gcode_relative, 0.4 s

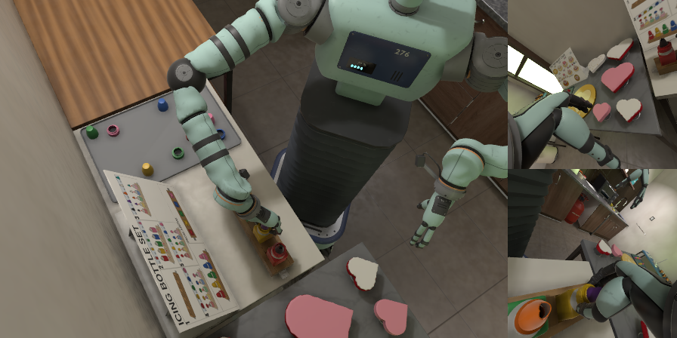R 453 -144 109, -1 -1 -100, 8 100 -1, 29, tips 13 18 104, 17 60 105, 3 61 105. L 373 210 245, 0 0 -100, -100 0 0, 81, tips 13 10 103, 18 -89 104, 3 -90 105. Base. Camera 800 -136 1137, -44 -8 -90, -31 95 7

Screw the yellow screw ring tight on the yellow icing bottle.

T1 G91 G1 X0.0 Y1.9 Z-0.6 A-0.2 B0.3 C-36.6 S15.0
T2 G91 G1 X0.4 Y0.4 Z-0.2
